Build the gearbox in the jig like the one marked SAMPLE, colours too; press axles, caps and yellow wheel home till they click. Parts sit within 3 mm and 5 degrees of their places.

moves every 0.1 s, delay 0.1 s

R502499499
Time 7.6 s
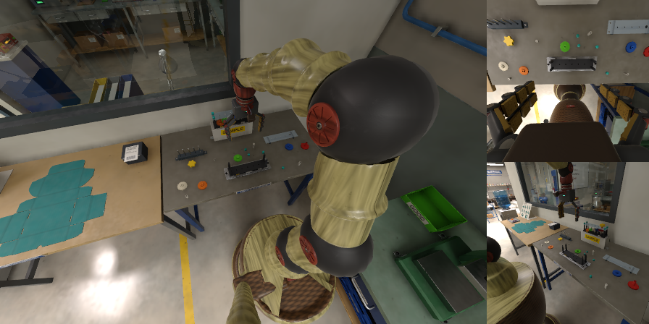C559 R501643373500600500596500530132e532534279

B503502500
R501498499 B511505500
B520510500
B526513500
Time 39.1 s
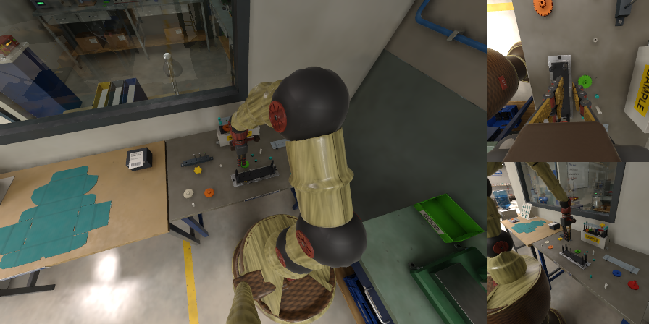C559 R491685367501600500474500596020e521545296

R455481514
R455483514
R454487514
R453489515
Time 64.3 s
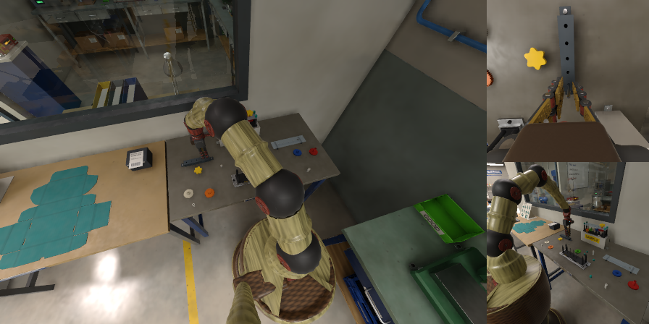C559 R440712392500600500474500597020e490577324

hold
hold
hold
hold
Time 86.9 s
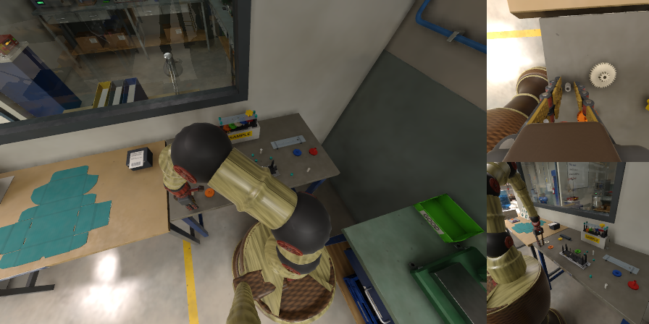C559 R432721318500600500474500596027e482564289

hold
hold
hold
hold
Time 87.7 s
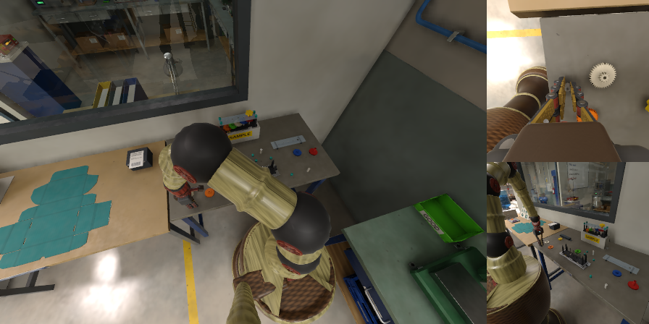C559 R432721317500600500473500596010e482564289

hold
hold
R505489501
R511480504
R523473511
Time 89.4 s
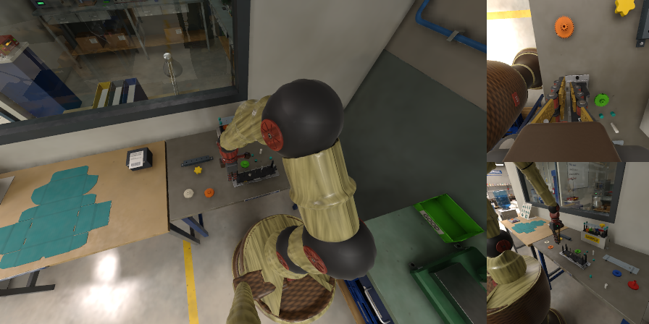C559 R492693350499600500474500597010e522544289

R549491526
R549494525
R547498524500500499500
R539504520
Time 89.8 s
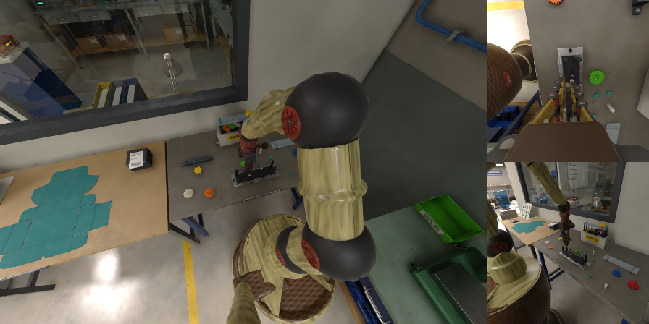C559 R509692360499600500474500597010e530544292

R529508516
R517510509
R507509503
R502505499
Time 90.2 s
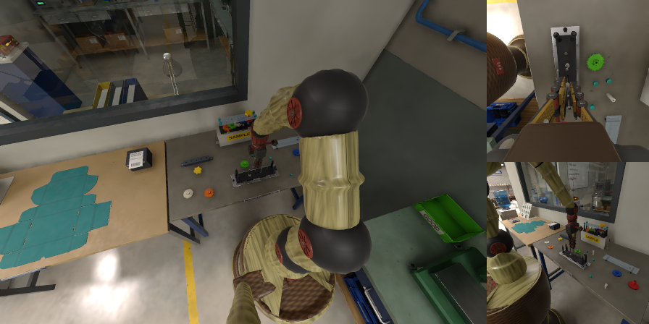C559 R518696364500600500474500597010e531546297

R500501499
hold
hold
hold
hold
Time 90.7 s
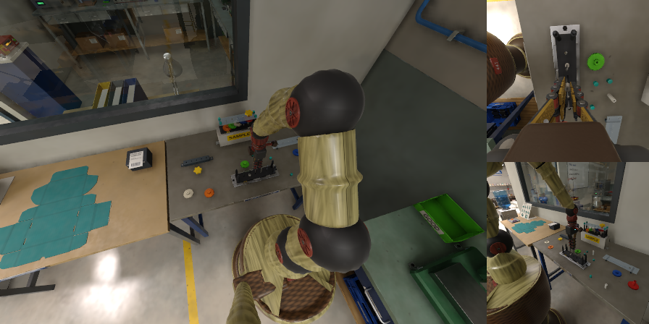C559 R517697364500600500474500597010e531547297

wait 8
R501500499
R501501499
R501503499
R501504499
R501504499
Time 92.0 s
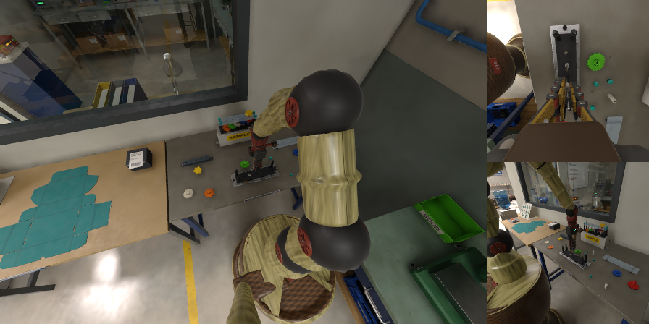C559 R518698364500600500474500597010e531547299

R500503499
R500502499
hold
hold
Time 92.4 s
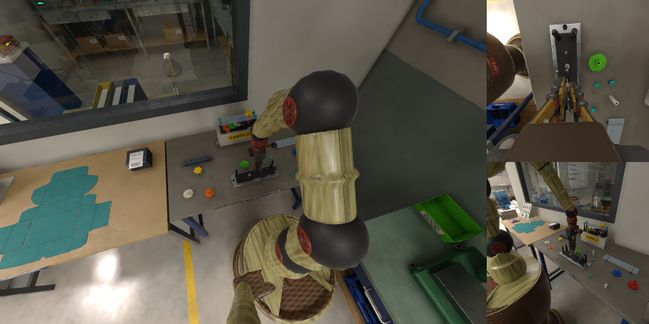C559 R517700364500600500474500597010e531548299

hold
R501506499
R501514499
R501521500
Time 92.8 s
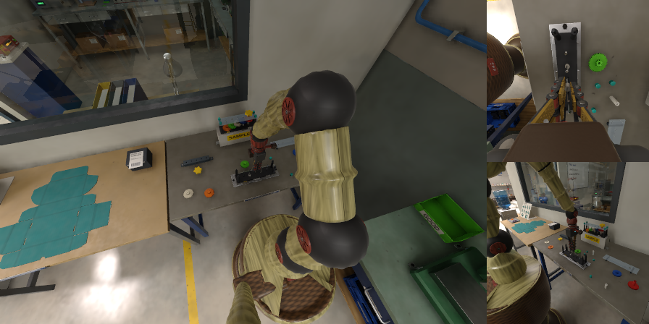C559 R517704364500600500474500597010e530550302

R501523500
R501522499
R501520499
R500514499
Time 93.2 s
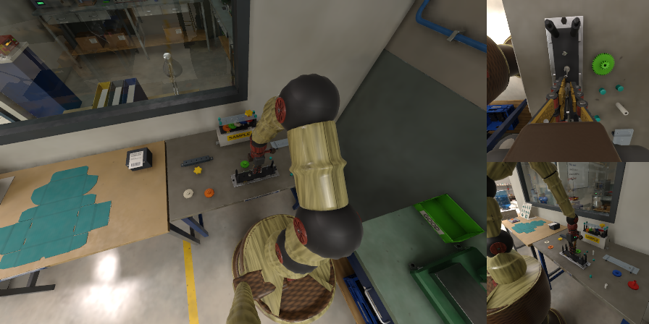C559 R518713364500600500474500597010e529555309

R500508499
R501502499
hold
hold
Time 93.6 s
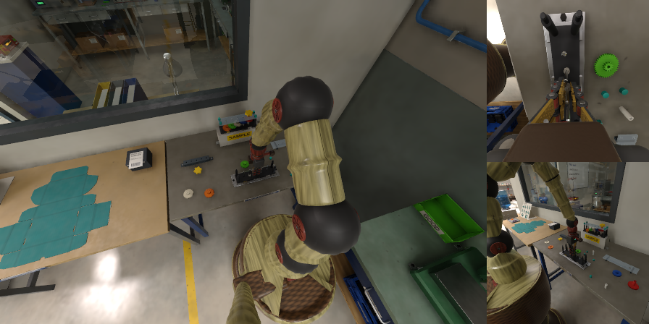C559 R518716364500600500474500597010e529556310

hold
R500499500500500500512
hold
hold
hold
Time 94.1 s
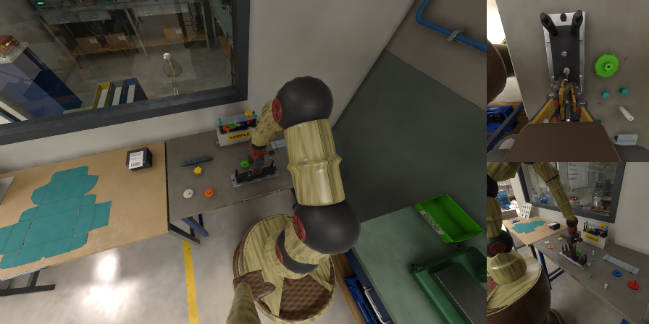C559 R517716364500600500474500597016e528556310

R501498499
hold
R501493499
R501484499
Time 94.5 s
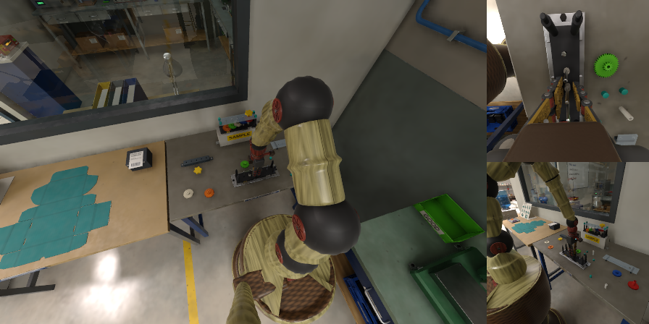C559 R517715363500600500474500597023e529556310

R501472499
R501462499
R503459499
R507463500
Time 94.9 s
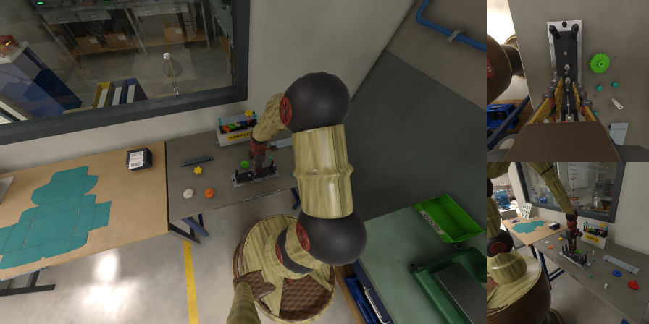C559 R518701364500600501474499597022e531548300

R517471501499500500505
R532479502
R544487503
R551494504500500500500
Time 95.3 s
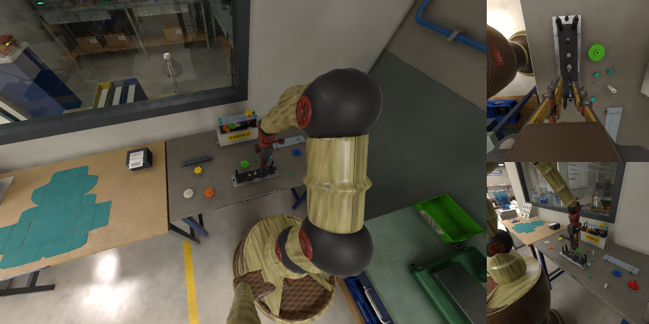C559 R533691365499600500474500597027e537544294

R554500505
R554503505
R553506504
R552508504
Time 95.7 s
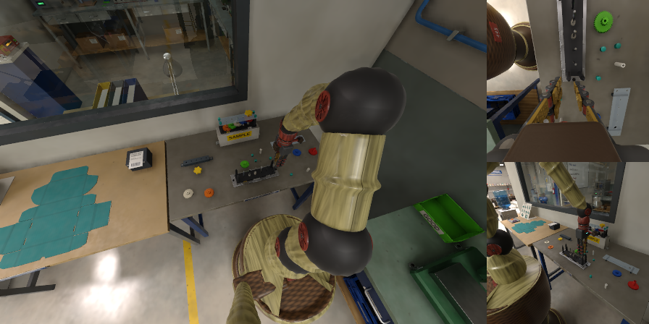C559 R555693367499600500474500597027e545545296

R552510504
R552512504
R551513504
R550514503
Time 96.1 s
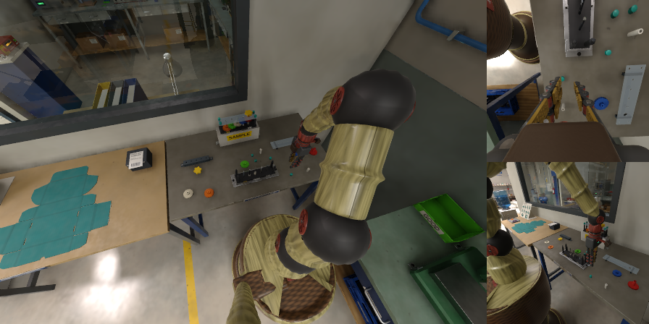C559 R577699369499600500474500597027e554550302

R549516503
R547518503
R540518503
R531518502
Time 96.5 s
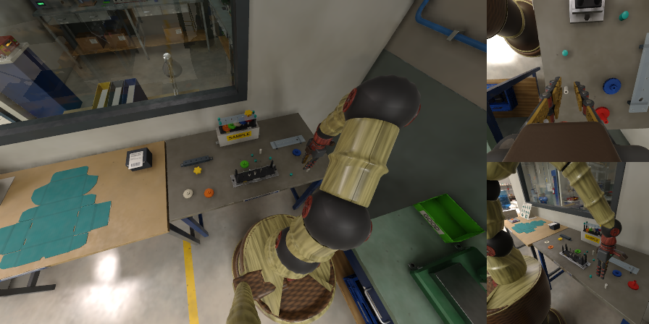C559 R594706370499600500474500597027e565556309

R520515501
R509511500
R502506499
R500502498
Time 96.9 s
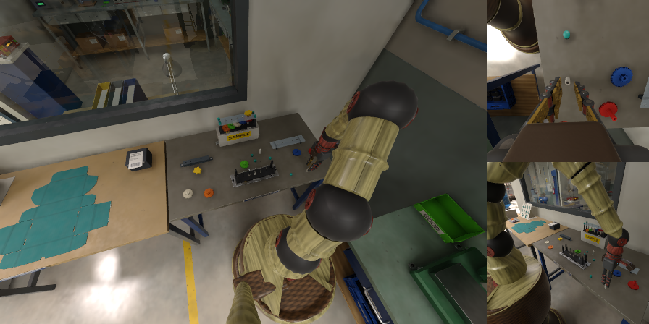C559 R600712370500600500474500597027e569560312

hold
R499499499
hold
hold
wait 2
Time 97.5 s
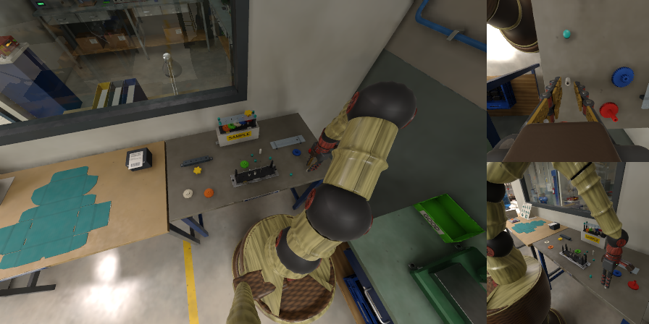C559 R600712370500600500474500597027e569560312

hold
R499498498
R498498498
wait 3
R500504499
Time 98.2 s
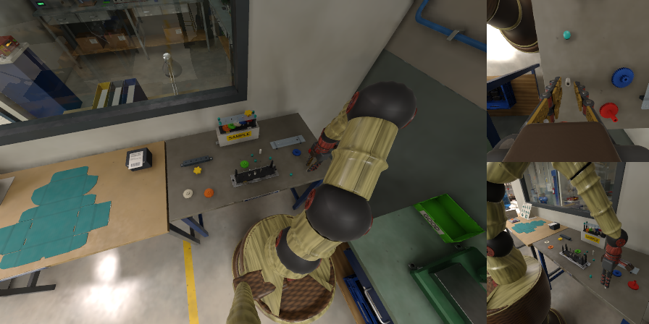C559 R599712370500600500474500597027e569560312

R499511500
R499515499
R499514499
R499510499
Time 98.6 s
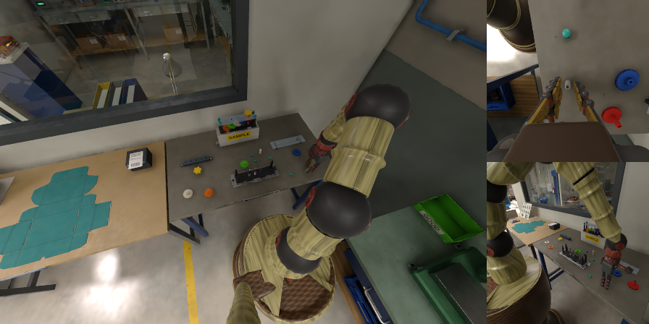C559 R599719370500600500474500597027e570564315

R499506499
hold
hold
R500498498500500500472
